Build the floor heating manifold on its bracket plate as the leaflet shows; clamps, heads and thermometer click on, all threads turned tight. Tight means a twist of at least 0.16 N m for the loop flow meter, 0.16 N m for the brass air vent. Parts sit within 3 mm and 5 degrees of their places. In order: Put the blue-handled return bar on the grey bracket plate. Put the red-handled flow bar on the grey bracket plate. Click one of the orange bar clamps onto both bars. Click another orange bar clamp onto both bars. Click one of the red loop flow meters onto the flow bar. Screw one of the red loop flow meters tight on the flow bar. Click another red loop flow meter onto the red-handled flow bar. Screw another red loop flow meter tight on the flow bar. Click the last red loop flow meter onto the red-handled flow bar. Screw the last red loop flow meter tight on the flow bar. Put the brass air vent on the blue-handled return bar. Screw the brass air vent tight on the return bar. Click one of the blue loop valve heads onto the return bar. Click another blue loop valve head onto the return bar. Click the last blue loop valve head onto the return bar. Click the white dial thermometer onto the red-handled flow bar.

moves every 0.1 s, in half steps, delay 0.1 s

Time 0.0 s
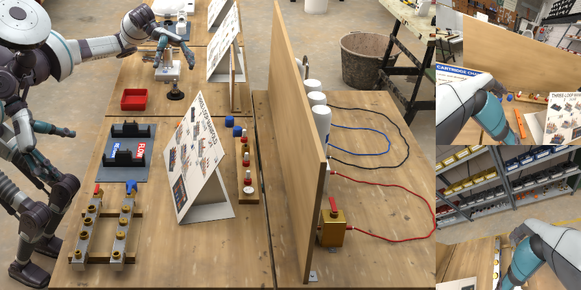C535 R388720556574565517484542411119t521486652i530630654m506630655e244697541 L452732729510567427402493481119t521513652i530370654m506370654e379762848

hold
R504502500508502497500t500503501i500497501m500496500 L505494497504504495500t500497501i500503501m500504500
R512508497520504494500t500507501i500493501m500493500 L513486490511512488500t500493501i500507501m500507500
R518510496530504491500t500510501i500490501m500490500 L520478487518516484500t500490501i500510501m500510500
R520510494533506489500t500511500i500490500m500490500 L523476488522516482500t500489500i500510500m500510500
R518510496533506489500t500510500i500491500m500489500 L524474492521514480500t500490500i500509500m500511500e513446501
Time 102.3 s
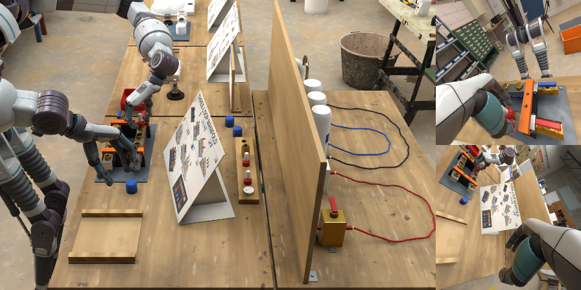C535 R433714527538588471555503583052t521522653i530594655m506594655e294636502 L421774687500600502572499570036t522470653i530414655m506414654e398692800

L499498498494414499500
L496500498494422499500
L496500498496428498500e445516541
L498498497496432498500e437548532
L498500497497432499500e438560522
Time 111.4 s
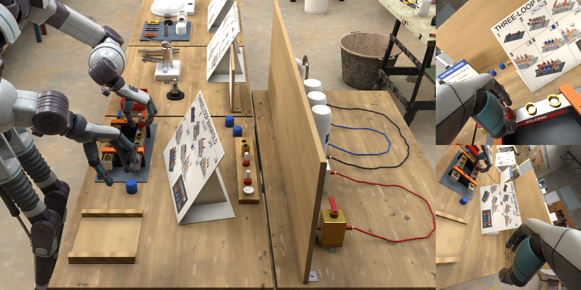C535 R434714527538588471555504583052t521522653i530594655m506594655e294636502 L421774685500600500403500478035t521470653i530414655m505414654e373736792

Lt500494500i500505500m500504500
Lt500494500i500506500
Lt500495500i500506500m500504500
Lt500496500i500506500m500504500
Lt500496500i500506500m500504500
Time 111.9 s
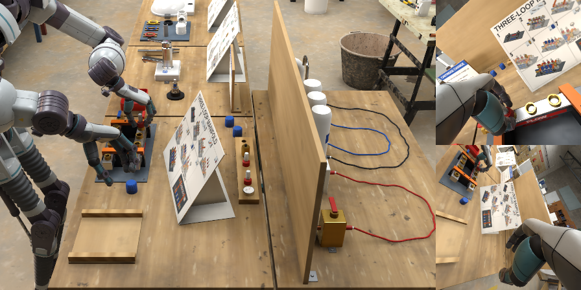C535 R433714527538588471555504583052t521522653i530594655m506594655e294636502 L421774685501600500403501478024t522464653i530420655m505418654e373736792

Lt500501500i500501500m500504501
Li500500499m500505500
Lt500496499i500505499m501500500
Lt500491498i499509498m501501499
Lt501487497i499511497m501502498
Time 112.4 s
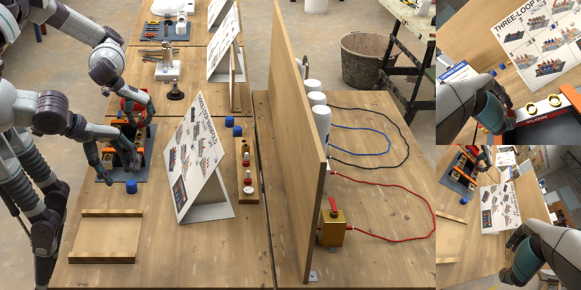C535 R433714527538588471555504583052t521522653i530594655m506594655e294636502 L421774685501600500403501478021t522463654i530421655m505422655e373736792

Lt500490498i499509498
L498500501498502501500
L498500501500536500500t501490497i500510497m500503499e496464543
L497500502501576502500t501489497
L495500503501600502500t502488497i500510497m500504499e482400599
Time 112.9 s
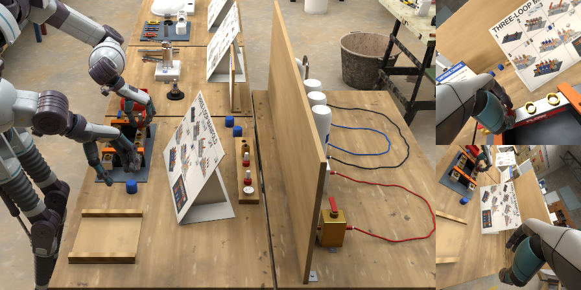C535 R433715527538588471555503583052t521522653i530594655m506594655e294636502 L421774685501600500401501487019t521462653i530423655m506421654e373733795

L495500503498606501500
L496500505497600502500
L496500505497590502500e501410554
L498500504497582502500
L499500506497576502500
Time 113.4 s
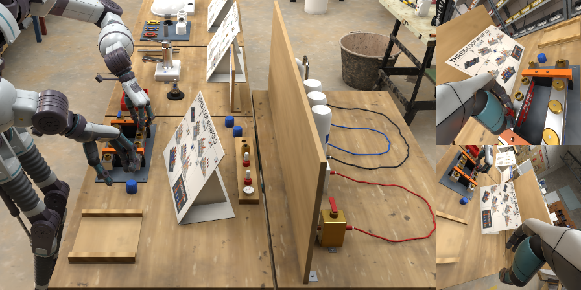C535 R433714527538588471555504583052t521522653i530594655m506594655e294636502 L420774685501600502428500570019t520461653i530423655m506421655e371709814

L500500504498570504500
L499500503499568503500
L501498502499568503500
L502498503499568503500t504488497i499510497
L502500503501568502500
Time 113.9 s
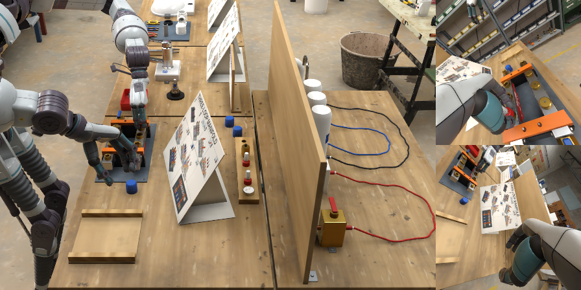C535 R433714527538588471555504583052t521522653i530594655m506594655e294636502 L420774686501600500486500599019t520461653i530423655m506421655e379694816

L501500502501574502500
L501500502501582502500
L502500503501590502500e563500439
L503500501503598501500
L503500501504602500500
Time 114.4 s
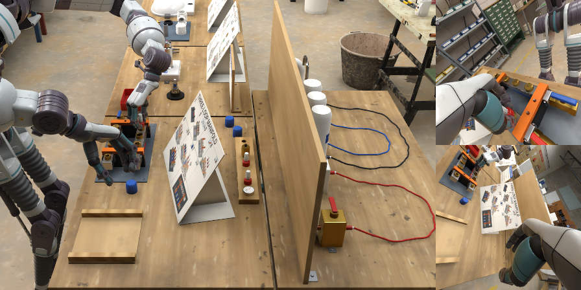C535 R433714527538588471555504583052t521522653i530594655m506594655e294636502 L420774687501600499555500583019t522462653i530423655m506422654e392693805

L504500500504604500500e577494407
L503500498504606500500
L503500498504606500500e568484405
L502500496504606500500
L502500496506606499500t500487496m500501499e552478413
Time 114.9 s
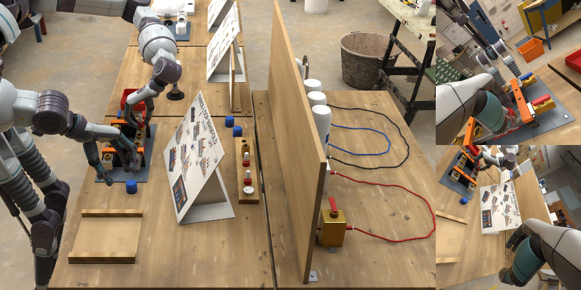C535 R433714527538588471555504583052t521522653i530594655m506594655e294636502 L421774687500600498600500503019t523462654i530423655m506423654e410692784

L502500496506578499500
L502500496503536498500
hold
hold
Lt499488497
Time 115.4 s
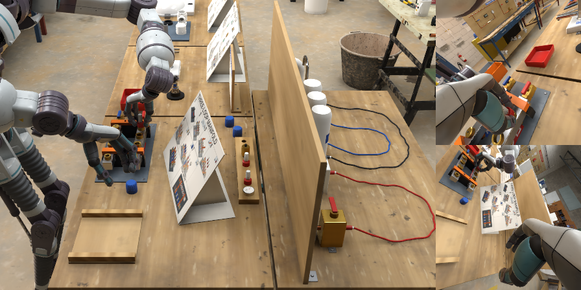C535 R433714527538588471555504583052t521522653i530594655m506594655e294636502 L422774687499600499587500450019t523462653i530423655m506422654e417689771

L499498498502498499500t500494499i500505499m500501500
L499498498502496499500t501500500i500499500m500501500
L500500500500496500500t501500500m500499500
L500500500499494498500t500501500i500499500
L500500500499494498500m500498500
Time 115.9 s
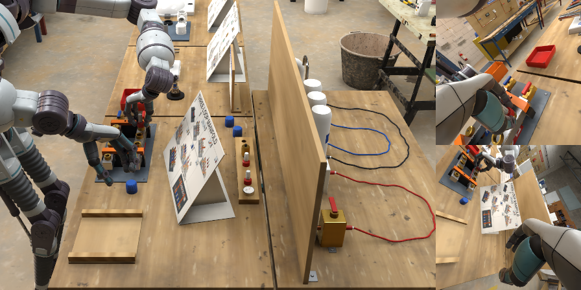C535 R433714527538588471555504583052t521522653i530594655m506594655e294636502 L422774687500600500588500452021t523463654i530421656m505421654e417689771

L500500500500488500500t500502500i500499500m500498500
L498500501500458500500t500505500i500494500m500495500e485506528
L497498502500424500500t499507500i499490499m500493500
L498498504498406501500m500495500e457514574
L499500506498402501500i500497499m500498500
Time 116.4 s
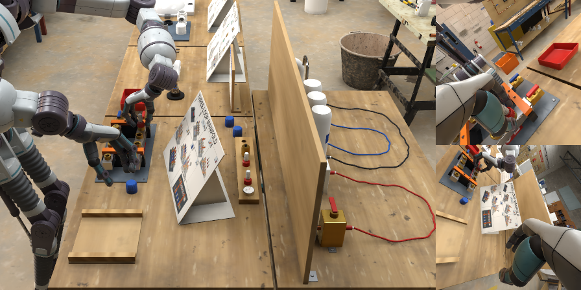C535 R433715526538588471555503583052t521522653i530594655m506594655e294636502 L422774686501600501598499481032t523468654i530415655m505416654e414690777

L498498504497402499500t499500499i500501500
L497498502497404499500i500502500e435508588
L496500500496404500500t499500500
L497500499496404500500e429498582
L496502500497404499500
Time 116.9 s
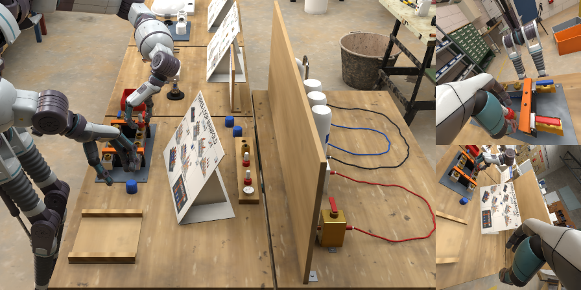C535 R433714527538588471555503583052t521522653i530594655m506594655e294636502 L421774687500600502576499565036t522470653i530413655m505414654e399693798

L497498499496408498500
L496500498496416498500
L496500498496424498500
L496500498496428498500e443526538
L498500497496430498500
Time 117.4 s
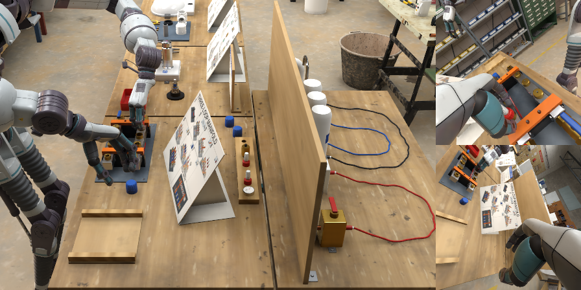C535 R433714527538588471555503583052t521522653i530594655m506594655e294636502 L420774687500600502506498600037t521471653i530413655m505414654e384692813

L499502498496430498500
L502498499498442497500
L499500498499470498500
L499500498
hold
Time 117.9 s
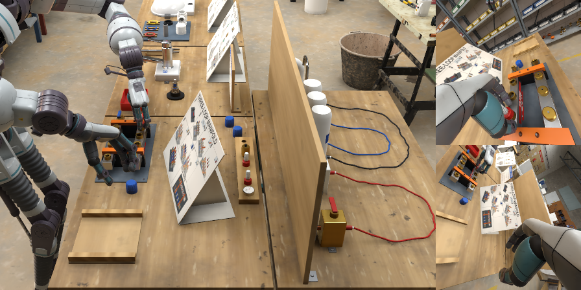C535 R433714527538588471555503583052t521522653i530594655m506594655e294636502 L420774686499600500456500590037t521471653i530413655m505414654e374701817

hold
hold
Lt500498500i500501500m500501500
Lt500494500i500505500m500505500
hold
Lt500495500i500505500m500505500
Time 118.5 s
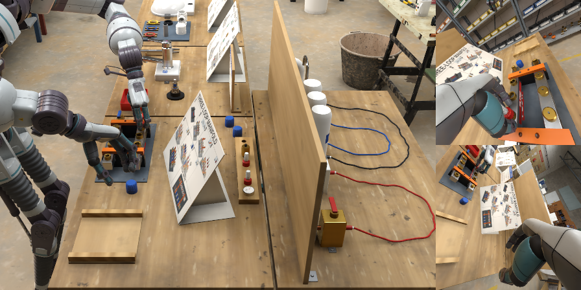C535 R433714527538588471555504583052t521522653i530594655m506594655e294636502 L420774686500600500456500590033t522468654i530415655m505415654e374701817

Lt500495500i500505500m500505500
Lt500495500i500505500m500505500
Lt500495500i500505500m501500500
Lt500496498i500503499m500502499
Lt501485495i500509497m500505498
